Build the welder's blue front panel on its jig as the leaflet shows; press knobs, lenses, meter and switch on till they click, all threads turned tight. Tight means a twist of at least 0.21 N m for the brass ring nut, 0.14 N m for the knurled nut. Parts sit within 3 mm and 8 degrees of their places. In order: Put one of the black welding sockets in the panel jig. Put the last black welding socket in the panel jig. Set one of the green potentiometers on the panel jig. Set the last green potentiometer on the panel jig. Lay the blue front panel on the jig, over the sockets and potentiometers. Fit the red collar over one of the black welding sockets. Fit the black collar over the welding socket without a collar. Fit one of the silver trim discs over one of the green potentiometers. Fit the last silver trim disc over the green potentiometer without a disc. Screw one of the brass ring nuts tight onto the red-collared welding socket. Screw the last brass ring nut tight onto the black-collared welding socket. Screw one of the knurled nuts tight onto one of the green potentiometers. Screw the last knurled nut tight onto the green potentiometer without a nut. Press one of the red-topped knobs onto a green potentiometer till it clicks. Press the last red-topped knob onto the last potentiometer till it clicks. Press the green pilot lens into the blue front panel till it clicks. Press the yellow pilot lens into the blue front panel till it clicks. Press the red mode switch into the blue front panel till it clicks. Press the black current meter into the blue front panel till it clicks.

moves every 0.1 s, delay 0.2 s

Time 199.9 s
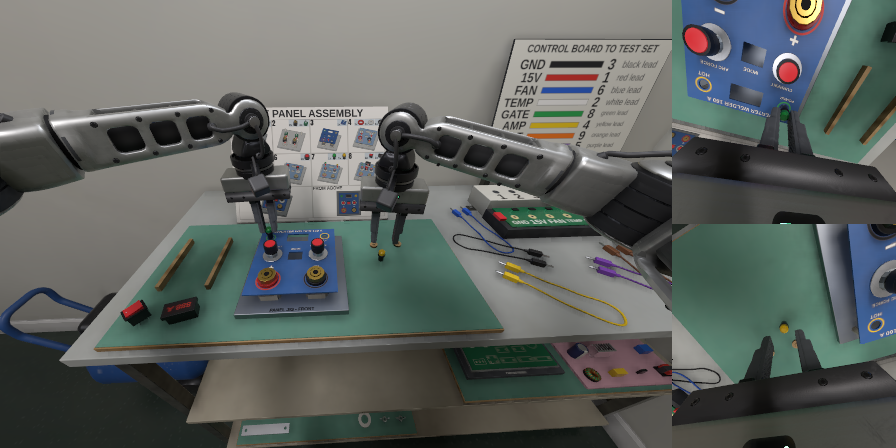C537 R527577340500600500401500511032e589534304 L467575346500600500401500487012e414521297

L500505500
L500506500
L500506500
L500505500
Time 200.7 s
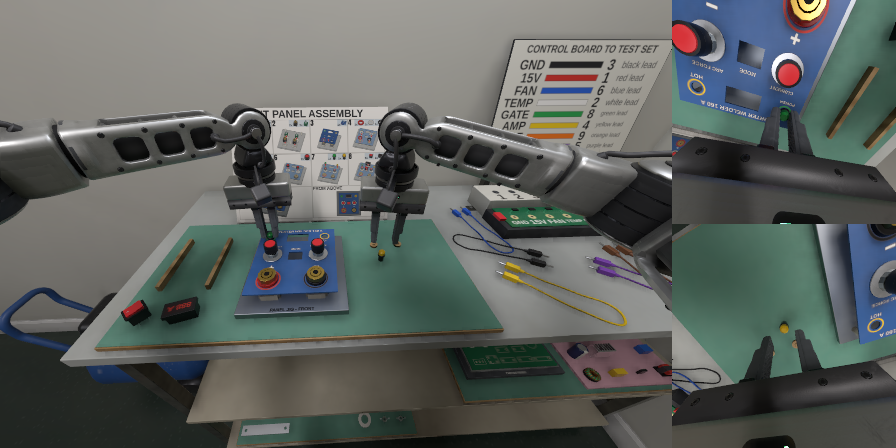C537 R527577340500600500401500511032e588534304 L467578346500600500401500487012e413523298

R500500501 L500500500e500501500
Le499505500
hold
hold
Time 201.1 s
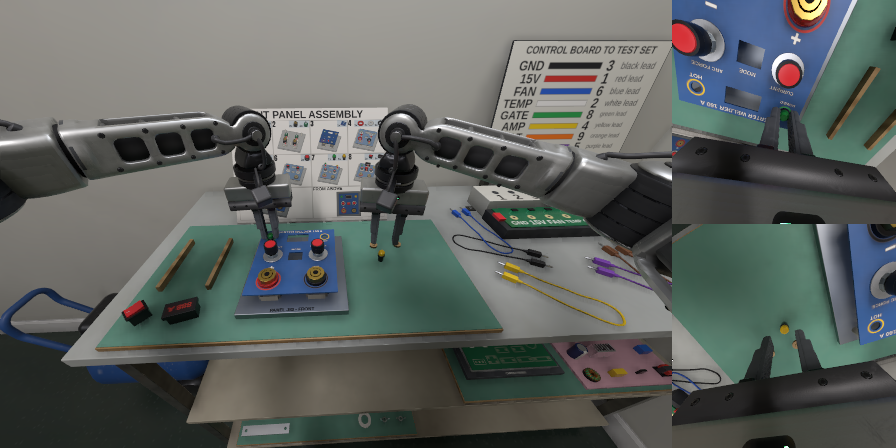C537 R527578340500600500401500511032e589534304 L467579346500600500401500487013e414523298

hold
hold
R500507500 L500500500500500500510
R500514500
R500518500
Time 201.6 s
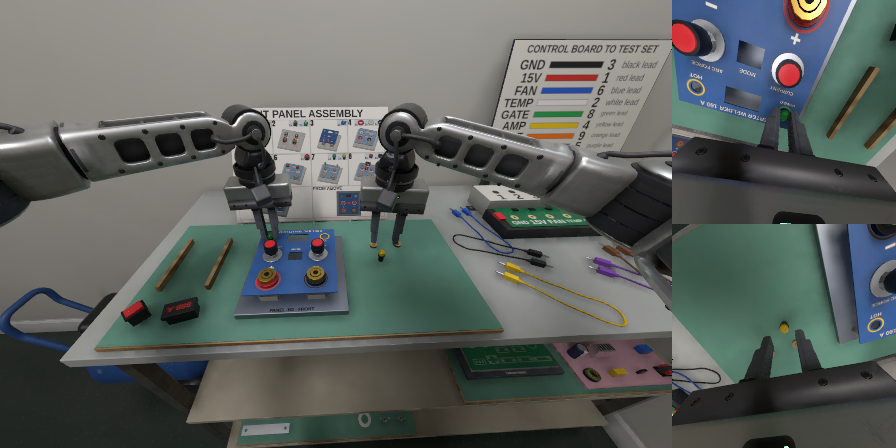C537 R527577340500600500401500511032e589534304 L467579346500600500401500487012e413523298

R500517500
R500513500
R500508500
R500504500
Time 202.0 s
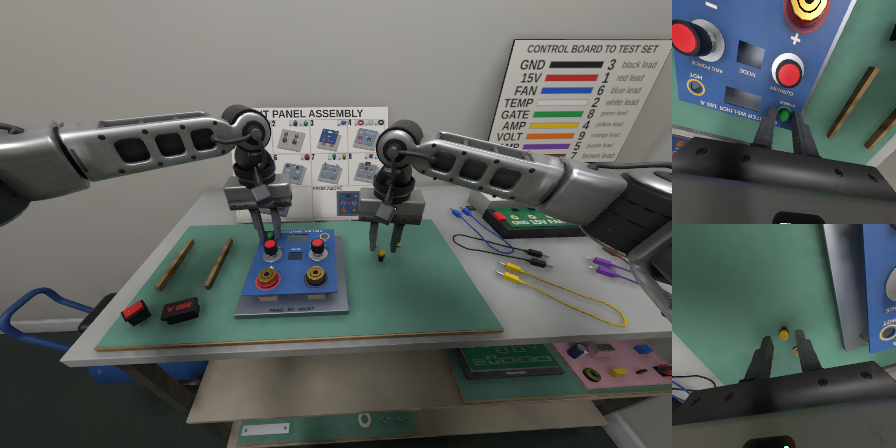C537 R527584340500600500401500511032e589537304 L467579346500600500401500487022e413523298

hold
hold
R500500500500500500475
hold
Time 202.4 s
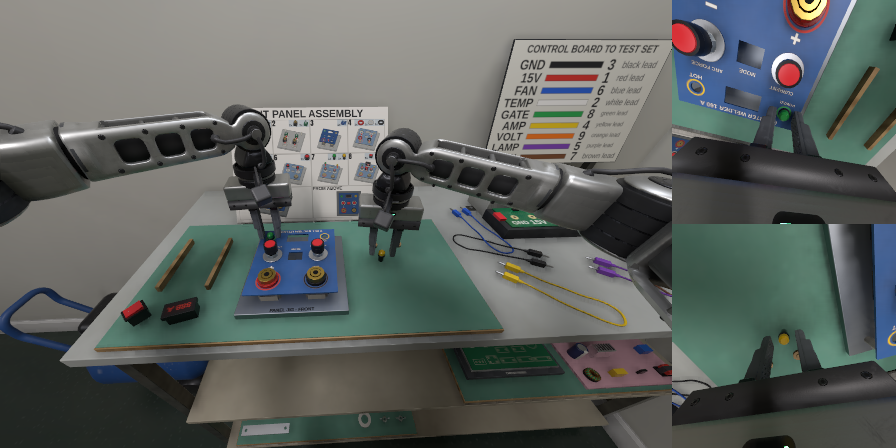C537 R527586340500600500401500511032e589538304 L467579346500600500401500487022e413523298

hold
hold
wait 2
R500493500 L500492500
R498486500 L498485499500497500500
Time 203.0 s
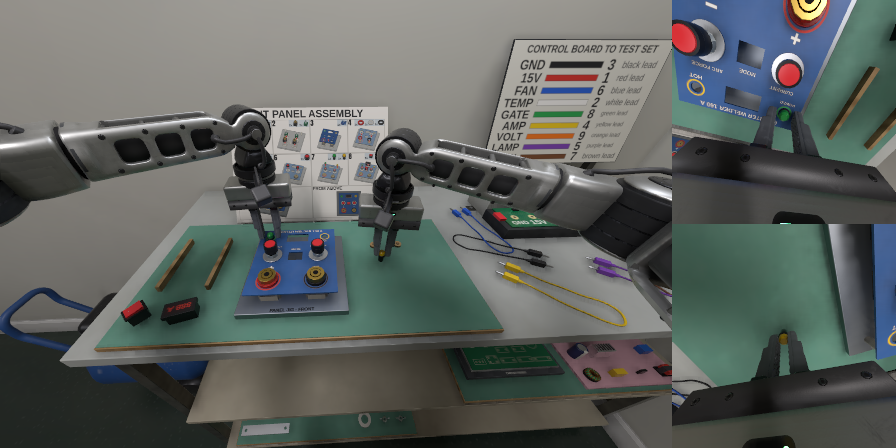C537 R527586340500600500401500511013e589538303 L467579346500600500401500487022e413523298

R488481502 L491483493500488500500
R477479505 L483487485500477500504
R465478507 L476491479500467500500
R459479509 L472493476500460500503
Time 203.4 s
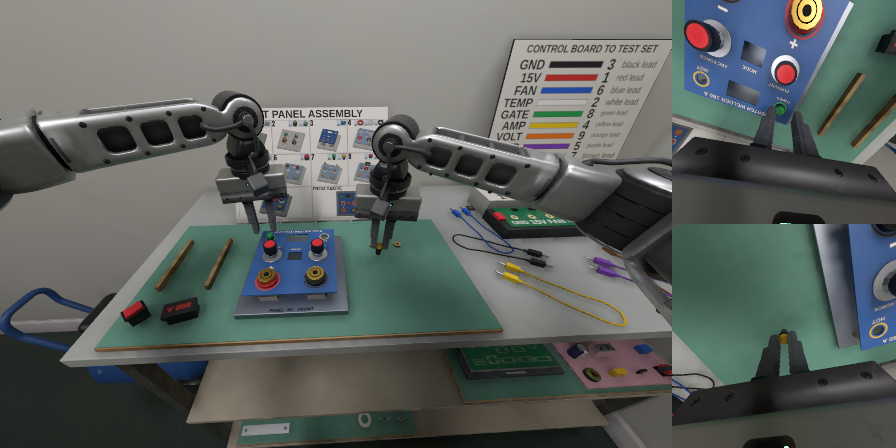C537 R525581340500600500401500512013e587536304 L466574345500600500402500480022e412521297

R457483509 L470496474500458500500e470495476
R458487509 L470498474499457500500e470495473
R464494508 L470499474499457500500e473497473
R472499506 L470500474500457500505
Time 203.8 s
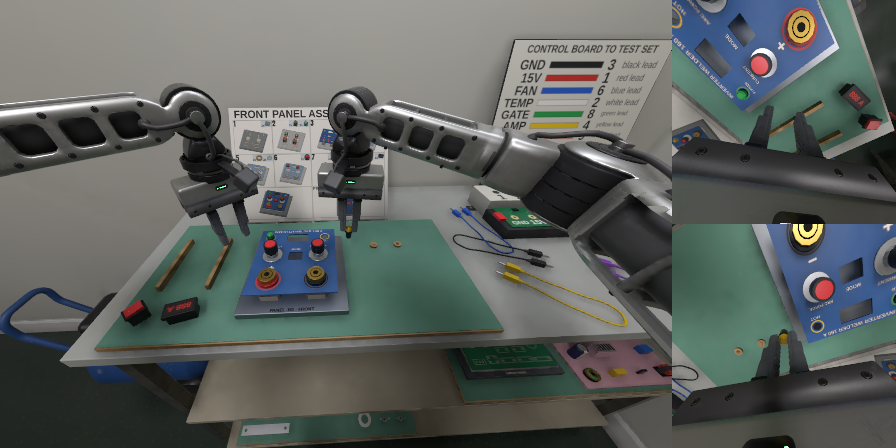C537 R507572344500600499401500511013e571530309 L453571333500600501432500426030e400519288

R483504504 L470500474500457500500
R492507502 L470502474499457500503
L470503474499457500500
L470504474500457500500
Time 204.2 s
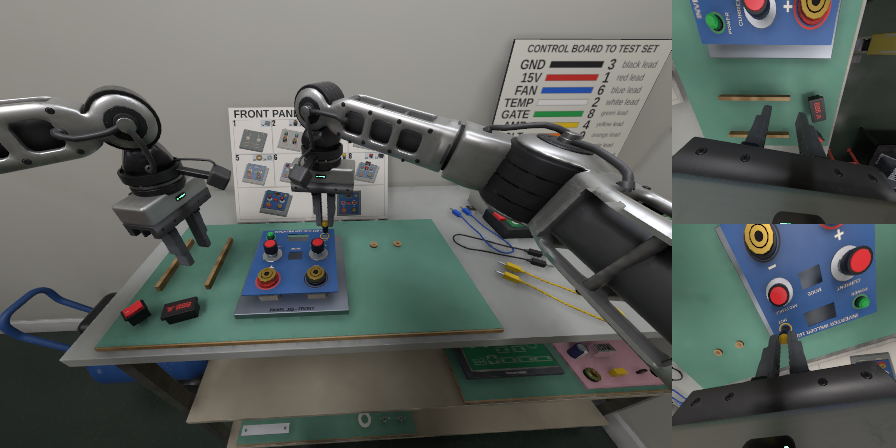C537 R497571347500600500401500511013e558529310 L442570324500600501482501402035e388519275

R500500500 L471506475500458500500
L472507476499460500504
L476508480499465500500
L481509484500472501500
